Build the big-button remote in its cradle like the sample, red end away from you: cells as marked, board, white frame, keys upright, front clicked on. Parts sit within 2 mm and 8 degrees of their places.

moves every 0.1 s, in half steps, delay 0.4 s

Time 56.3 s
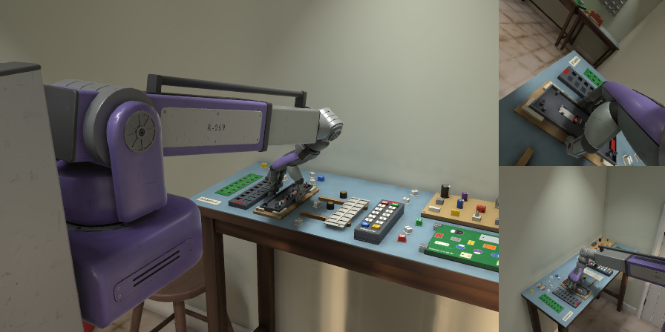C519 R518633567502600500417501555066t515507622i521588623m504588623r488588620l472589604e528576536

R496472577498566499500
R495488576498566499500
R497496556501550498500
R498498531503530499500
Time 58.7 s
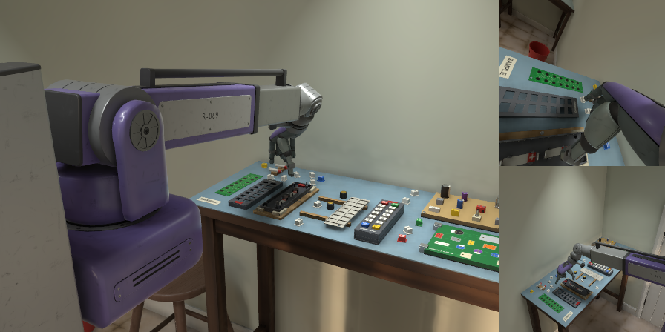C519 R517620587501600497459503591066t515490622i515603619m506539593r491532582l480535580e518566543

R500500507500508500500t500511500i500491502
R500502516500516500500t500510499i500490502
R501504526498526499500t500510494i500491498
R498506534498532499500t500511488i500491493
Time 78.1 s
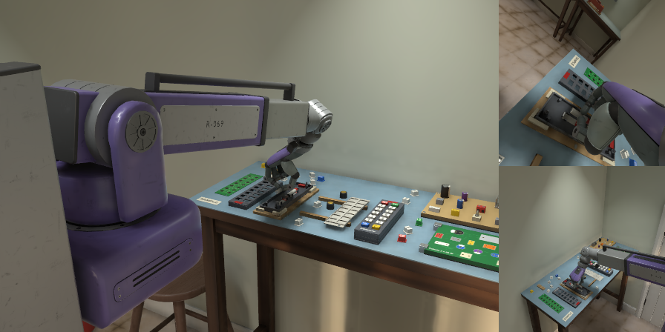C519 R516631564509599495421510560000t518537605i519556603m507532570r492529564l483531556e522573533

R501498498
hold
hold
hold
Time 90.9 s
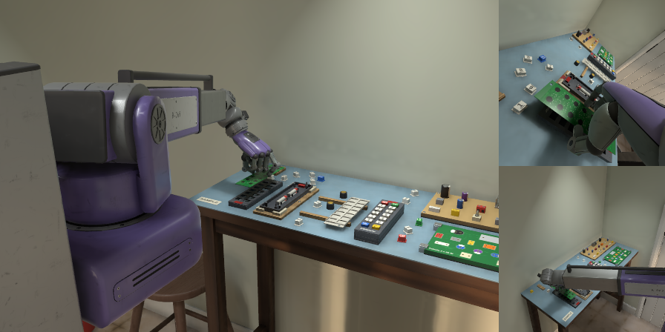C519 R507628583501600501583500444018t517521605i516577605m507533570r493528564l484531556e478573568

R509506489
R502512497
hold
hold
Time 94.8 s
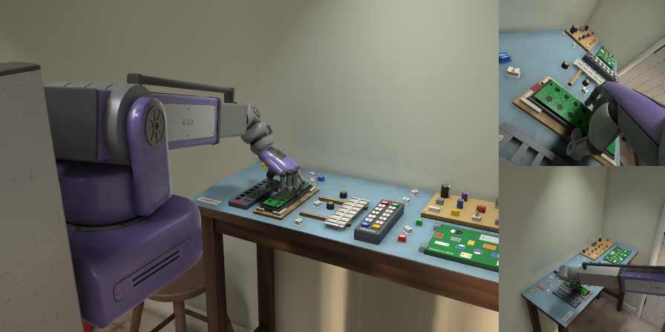C519 R520634570501600501584500446027t516516607i516580606m506536587r491532578l482532570e486578558

R560484457
R586494442
R603498433500502500500
R611498426
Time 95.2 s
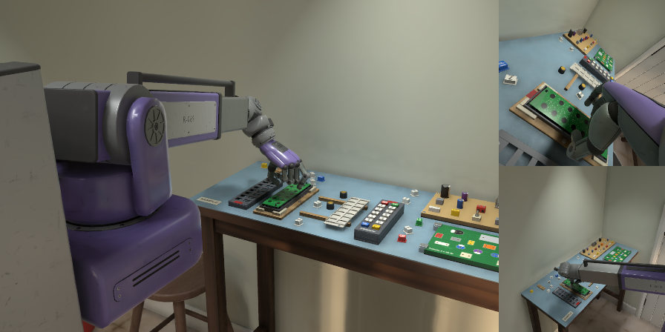C519 R523628568501600501584500446030t515514608i515582609m506536587r491532578l482532570e489573556

R608498427498502499500
R590498439
R568500452
R540504472
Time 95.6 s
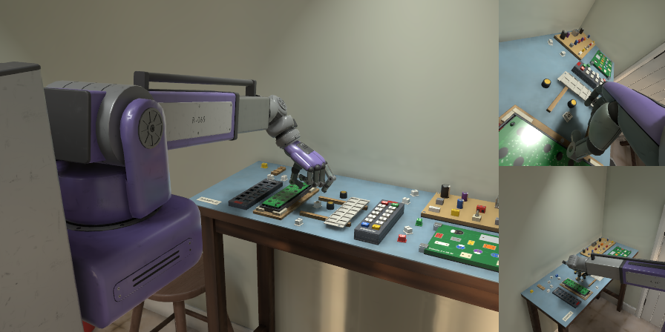C519 R541628556500600501584501445030t515514608i515582609m506536587r491532578l482532570e505572545

R518510485
R505516496
R501518498
R500512500
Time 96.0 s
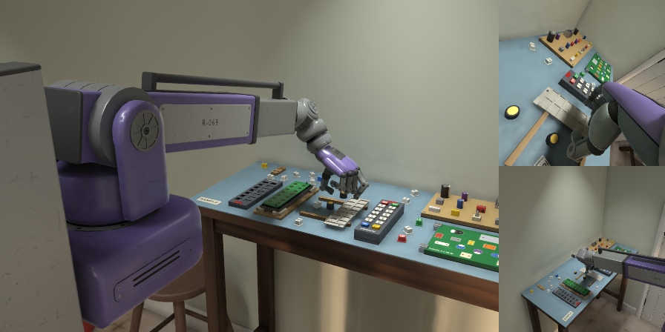C519 R555628547500600500584500445030t515514608i515582609m506536587r491532578l482532570e515572539

hold
R498500499
hold
hold
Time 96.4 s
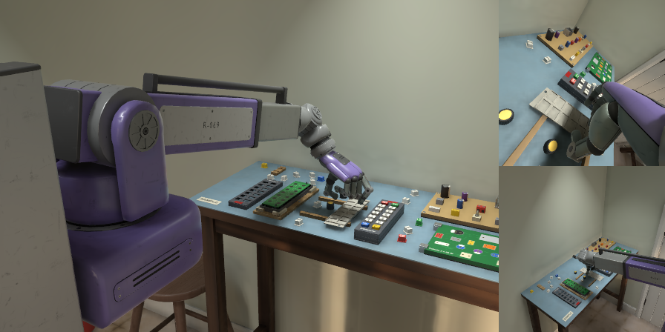C519 R556631546500600500584500445030t515514608i515582609m506536587r491532578l482532570e517576538

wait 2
R501502498
R501508498
R499520497
R499528497
R499524497
R501516498
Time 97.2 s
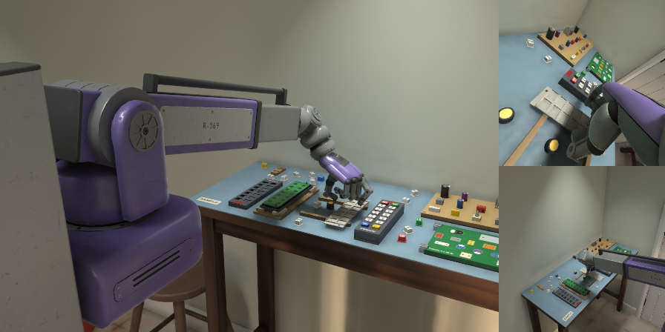C519 R556632546500600500584500445030t515514608i515582609m506536587r491532578l482532570e517577538

R501506498
hold
hold
Rt501504498i501496496
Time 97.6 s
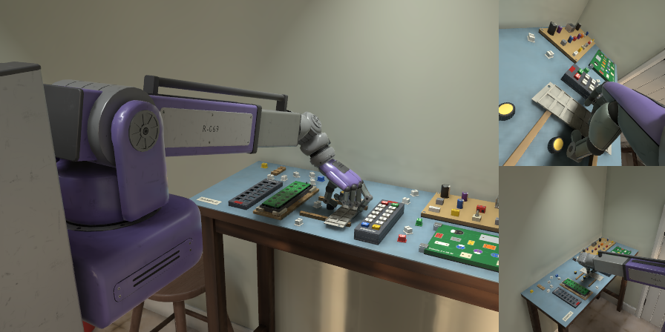C519 R556637546500600500584500445030t515514608i515582609m506536587r491532578l482532570e517581538

R499500497t501505497i501495496
Rt501504498i501495497
Rt501504498i501496499
Rt500501500i500499500
Rt500503500i500497499m500500499r500499499l501500500
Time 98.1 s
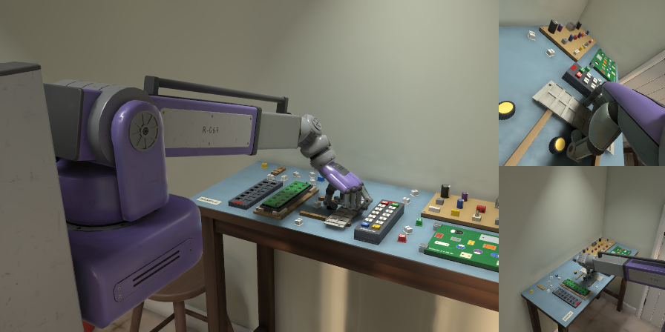C519 R556638546500600500584500445026t516516607i516580607m506536587r491532578l482532570e517581538

Rt500505499i501495498m501498496r500499496l501499497
Rt500506499i501494498l501499496
Rt500507498i501493498m500498496r500499496l502499496
Rm500498496r500499496l502500496
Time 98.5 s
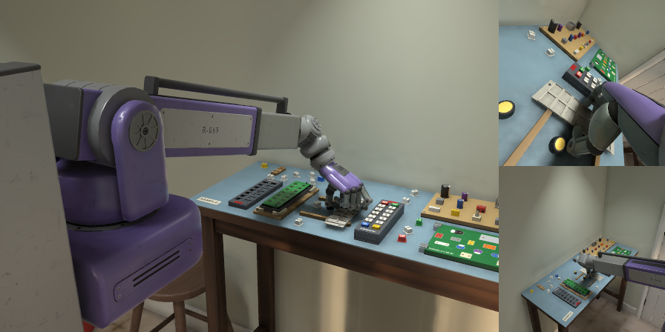C519 R556638546500600500584500445022t517519606i517577605m506536587r491532578l482532570e517581538

Rm500498496r500499496l501500496
Rm500499496r500499496l501499496
Rm500499496r500499496l500499496
Rm500499496r500499496l501500496
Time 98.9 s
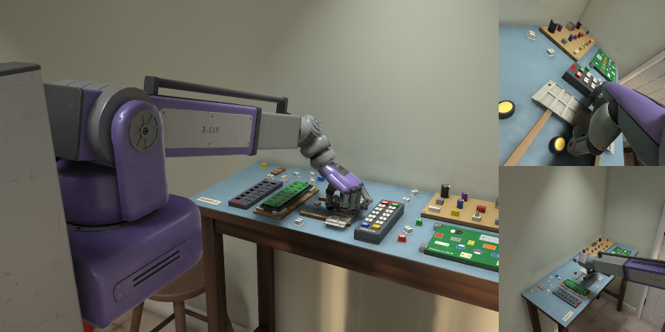C519 R556638546500600500584500445020t516520606i517576605m506534581r492530574l483531565e517581538

Rm500499496r500499496
Rm500499496r500499496l500500498
hold
Rm500500498r500500496l500500499
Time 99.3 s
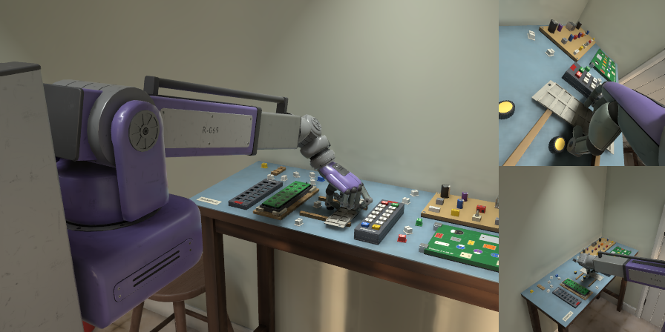C519 R556638546500600500584500445019t516520606i517576605m506532577r492529570l483530560e517581538

hold
R500500500t501507498m500501498
R500502500
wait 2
R501494498
R498484499
R497464501
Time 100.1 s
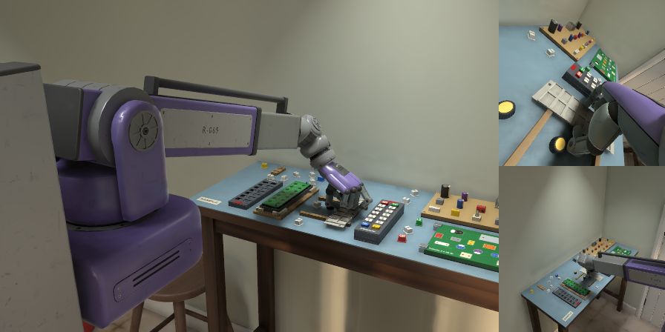C519 R556638546501600500584500445019t517520606i517576605m507532570r492528565l483531556e517581538

R491450504
R472454516
R449466530503500499500
R424482546504500498500
R407492559504500498500
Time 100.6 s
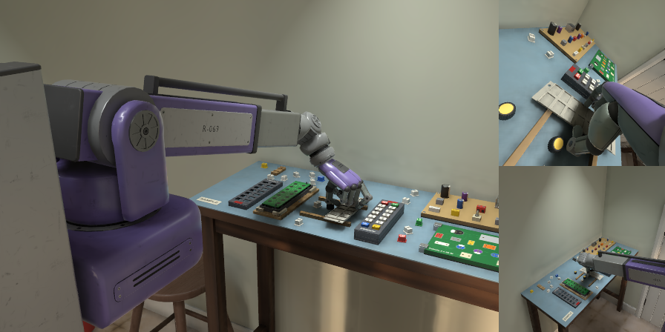C519 R556634546500600500584500445019t517520606i517576605m507532570r492528565l483531556e516576538

R396498566505500496500
R397500564506500497500
R405498558505500499500
R422498549504500500500
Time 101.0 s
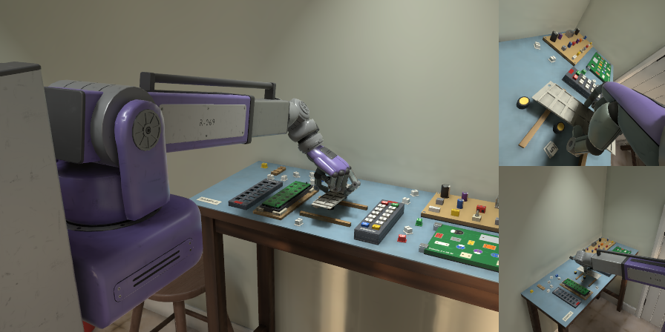C519 R545628553502600502584500445019t517520606i517576605m507532570r492528565l483531556e504573544

R447498534503500499500
R471500518
R490504506
R497510501
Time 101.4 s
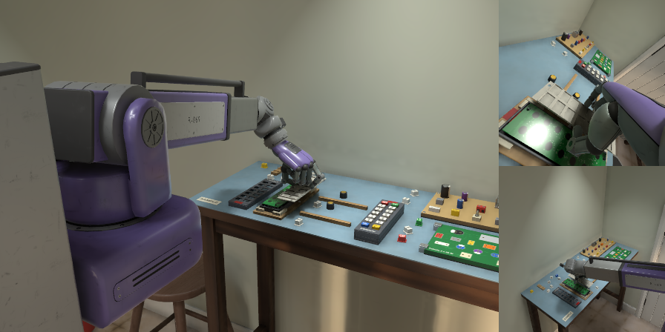C519 R527628565504600505584499445019t517520606i517576605m507532570r492528565l483531556e491573551

hold
hold
hold
hold
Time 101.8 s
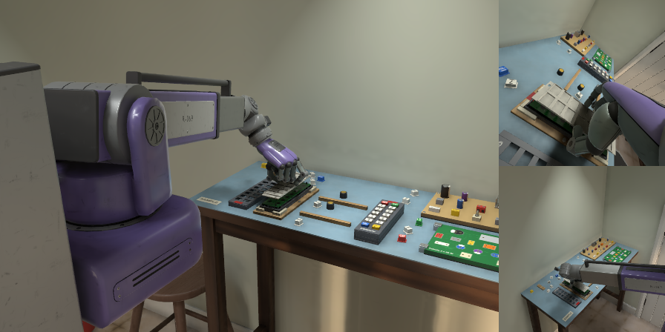C519 R520629570505600505583499445019t517520606i517576605m507532570r492528565l483531556e485574556

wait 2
R499502497t499507498i501492498m500500499r500501498
R499508497499498502500
R501510498
R502510497497500501500
R502510497497500501500
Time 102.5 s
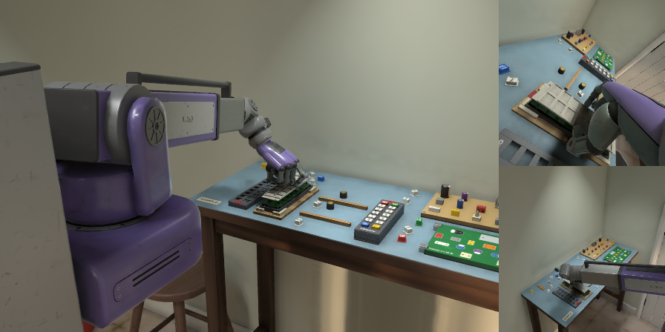C519 R520630570504600506584499445019t517520606i517576605m507532570r492528565l483531556e485575556

R499510497
R501508498
R501504498
hold
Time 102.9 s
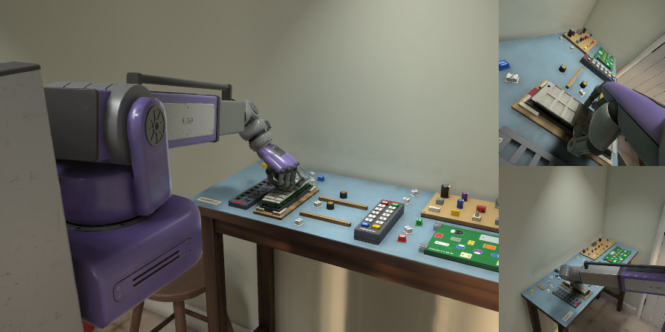C519 R520632570504600504584499446019t516520606i517577605m507532570r492529564l483531556e485577556

hold
hold
Rt500503499i501496499r500500499
Rt499500500i500500499r500500501
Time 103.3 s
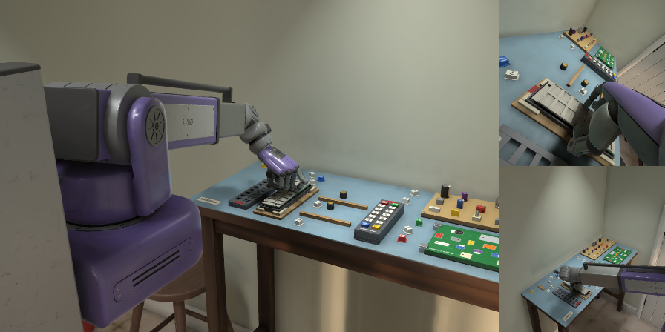C519 R520634570503600504584499446019t516520606i516577605m507532570r492529564l483531556e485578556

Rt500499500i500501500r499500500
Rr500500499
Rt500497501i499503501m500500504r500500502l500500502
Rt499495501i499503502m500502509r500501507l500500505
Rm500503510r499501506l499501510
Rm500503509l499501507
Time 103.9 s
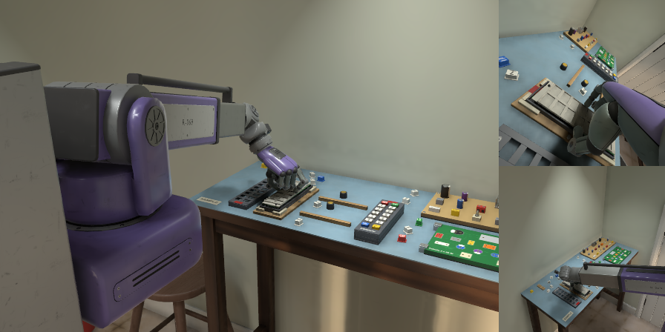C519 R520634570503600504584499446020t516520606i517577605m507532570r492529565l483531556e485578556

Rt500499500m500502508r499501503
Rm500502506r500501503l500501502
Rm500501504r500501503l500501502
Rr500501503l500501502
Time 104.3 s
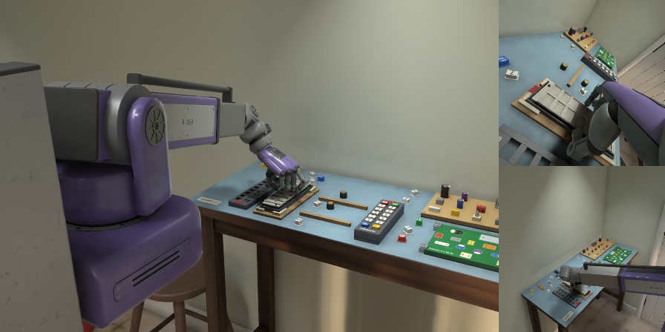C519 R520634570503600504584499446027t515515607i516580607m507535580r492530571l482531564e485578556

Rr500501504l500501505
hold
hold
R499492497
R501484498
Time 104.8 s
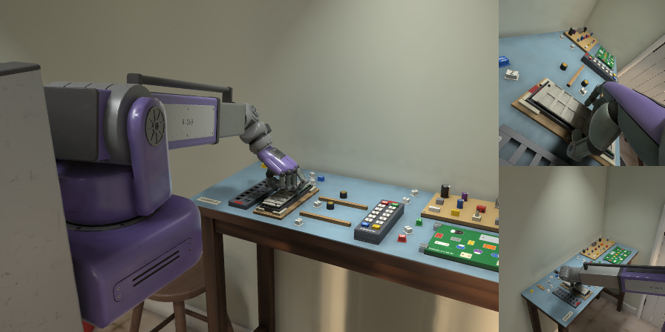C519 R520634570503600504584499446028t515515607i516580607m507536586r492531575l482532566e485578556

R505466496
R511450493
R530442481
R552448471500498500500
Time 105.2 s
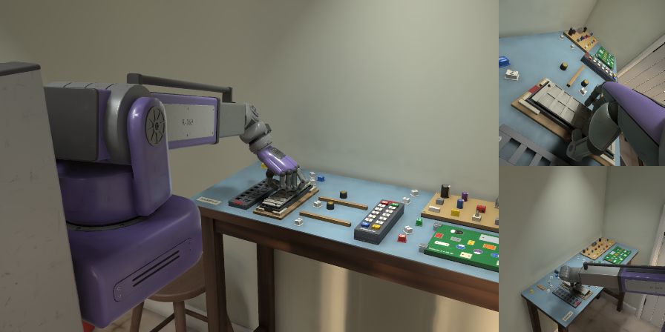C519 R520633570503600504584499446028t515515607i516580607m507536586r492532578l482533570e485577556

R579466456499498502500
R595482449499498502500
R595494449
R581498457498498499500
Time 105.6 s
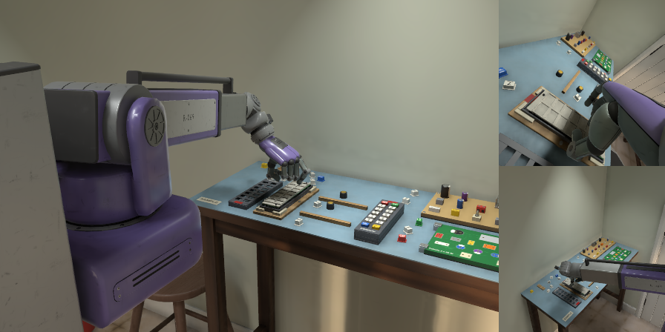C519 R523624568503600504584499446028t515515607i516580607m507536586r492532578l482533570e490568553

R555498470
R529498482
R511498493
hold
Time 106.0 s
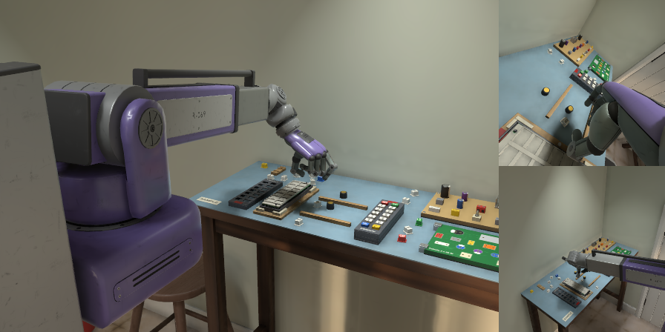C519 R541621559502600503585500447028t515515607i516580607m507536586r492532578l482533570e505566546

hold
hold
hold
Rt501500501i500501502
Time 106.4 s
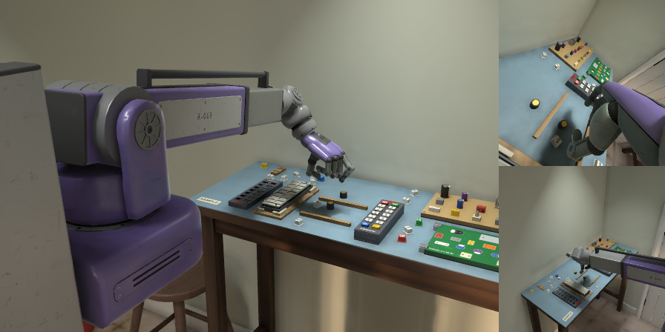C519 R546621556502600503585499448028t515515607i516580607m507536586r492532578l482533570e508567544

Rt501496506i499507508
Rt503488512i499515512
Rt501480512i500519509
Rt498480509i501515504
Rt500488503i501508500
Rt500493501
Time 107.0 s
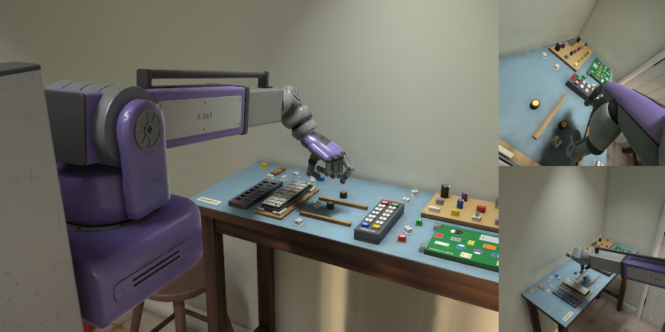C519 R546621556503600503585499447036t517511614i515588615m507536586r492532578l482533570e508567544

Rt499498500
hold
R502498497t498505500i500497501
R505498496t499509500i500494502
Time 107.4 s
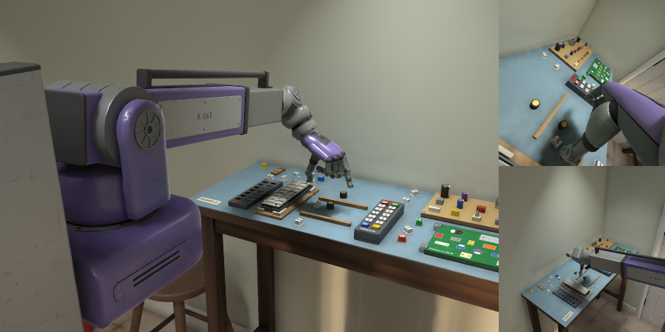C519 R546621556503600503585499447063t517492622i516603619m507536586r492532578l482533570e508567544

R512500491t500511500i500492503
R523500485t500511500i500490503
R534500478499498502500t500511500i499490502
R543500474t500511500i500490502
R546502474t500509500i500489501
